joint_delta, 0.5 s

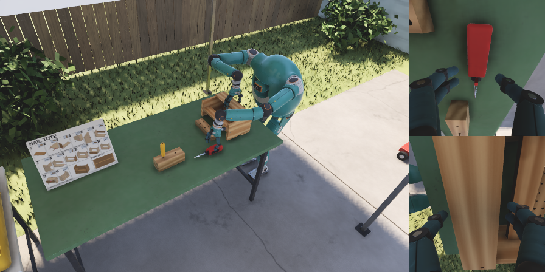R joints 109 38 -67 108 94 -96 92, 403 7 164, 0 0 -100, 100 3 0, 108, tips 0 -63 146, 12 62 147, -12 62 147. L joints 96 36 -52 41 66 -83 -67, 719 214 75, 20 1 -98, -1 100 1, 66, tips 0 43 146, 12 -41 146, -12 -40 147. Torso joints 422. Base. Camera 1506 1246 1359, -42 -60 -68, -84 53 5

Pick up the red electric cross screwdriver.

R500500500500500500500501t500500500i500500500m500500500 L474468501446490552470499t500501500i500500500m500500500 B500500500
